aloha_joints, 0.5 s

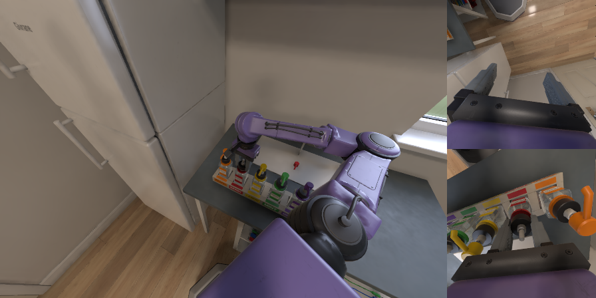R joints 99 92 84 131 -52 -112 151, 369 -351 156, 0 0 -100, 97 25 0, 37. L joints 170 39 50 86 27 -152 100, 379 250 533, 0 0 -100, 0 100 0, 94. Torso joints 716. Base. Head -38 46. Camera 114 -49 653, 55 -43 -72, -61 -79 0
[2.960, 0.687, 0.870, 1.503, 0.469, -2.649, 1.747, 1.00, 1.727, 1.611, 1.461, 2.283, -0.903, -1.962, 2.633, 0.40, 0.716, 0.000, 0.000, 0.000, -0.661, 0.804]

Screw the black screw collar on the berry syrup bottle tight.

[2.960, 0.686, 0.870, 1.503, 0.469, -2.649, 1.747, 1.00, 1.729, 1.615, 1.458, 2.285, -0.904, -1.962, 2.768, 0.35, 0.716, 0.000, 0.000, 0.000, -0.661, 0.804]
